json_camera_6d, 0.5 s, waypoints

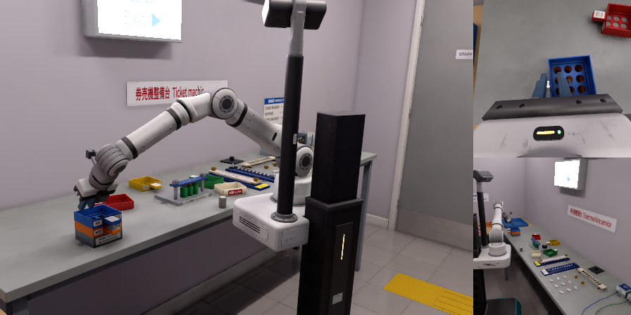R -459 147 1292, -52 63 57, 64 -15 75, 20. Base. Camera 576, 4 -97 -22
{"arm": {"position": [-0.459, 0.147, 1.292], "rotation": [-0.561, -0.761, 0.327, 0.643, -0.152, 0.751], "gripper": 0.020}, "base": [0.000, 0.000, 0.000]}

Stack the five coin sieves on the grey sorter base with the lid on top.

{"arm": {"position": [-0.481, 0.125, 1.405], "rotation": [-0.486, -0.775, 0.404, 0.745, -0.126, 0.655], "gripper": 0.069}, "base": [0.000, 0.000, -0.001]}
